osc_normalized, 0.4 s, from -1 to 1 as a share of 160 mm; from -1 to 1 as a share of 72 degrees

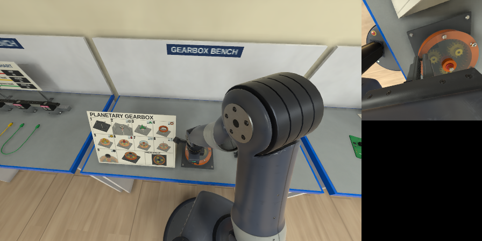R 271 273 77, 1 1 -100, 90 44 1, 8. Base. Camera 5 191 751, 53 30 -80, 49 -87 0

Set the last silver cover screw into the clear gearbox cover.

[0.003, 0.005, 0.002, -0.002, 0.000, -0.072, 0.59, 0.000, 0.000, 0.000]
